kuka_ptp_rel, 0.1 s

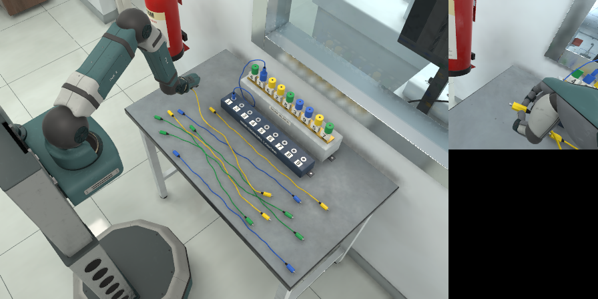R joints -18 68 100 -34 27, 612 210 864, 11 33 -94, 99 -6 9, 2, tips 18 34 106, 18 59 108, 7 44 65. Torso joints 805. Base. Camera -66 -766 2125, 38 42 -82, 74 -68 -1

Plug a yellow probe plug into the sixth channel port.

PTP_REL {A1 1.60, A2 -1.10, A3 1.43, A4 -1.51, A5 -4.52}
GRIP(0.0)
SET_thumb({thumb_x 1.0, thumb_y -2.0, thumb_z 1.1})
SET_index({index_x 0.0, index_y 0.8, index_z 1.0})
SET_middle({middle_x 0.0, middle_y 0.9, middle_z -0.8})
